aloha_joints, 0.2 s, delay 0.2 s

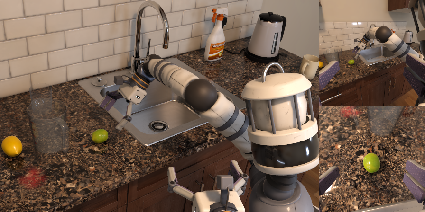R joints 150 -8 -59 83 -95 82 -100, 539 -332 998, 52 37 -77, 58 -82 0, 120. L joints 170 84 80 139 -29 -32 166, 241 84 1203, 28 -96 -7, -96 -28 -1, 120. Torso joints 401. Camera 289 711 1746, 7 -84 -54, -99 -14 9
[2.972, 1.469, 1.400, 2.423, -0.499, -0.551, 2.902, 1.00, 2.617, -0.145, -1.033, 1.444, -1.662, 1.434, -1.747, 1.00, 0.401]

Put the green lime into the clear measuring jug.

[2.972, 1.469, 1.400, 2.423, -0.498, -0.551, 2.901, 1.00, 2.526, -0.168, -0.966, 1.451, -1.574, 1.338, -1.783, 0.39, 0.401]
